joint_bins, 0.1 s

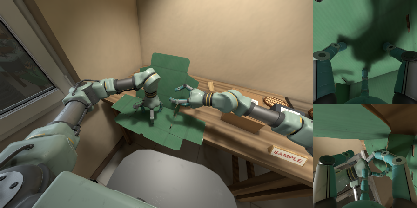R joints 78 37 -84 108 -104 27 35, 540 46 129, 30 88 -37, -75 -3 -66, 57, tips 0 -38 146, 29 20 147, -32 18 147. L joints 76 36 -75 106 -141 122 107, 478 163 17, 0 -1 -100, 16 99 -1, 96, tips 0 56 146, 49 -28 146, -48 -28 146. Torso joints 256. Base. Camera 101 23 495, 69 20 -70, 29 -96 0

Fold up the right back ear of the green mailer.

133 131 129 132 133 134 127 116 128 128 128 130 128 128 128 128 128 128 128 128 128 128 128 128 182 128 128 128 128 128 128 128 128 128 128 128 128 128
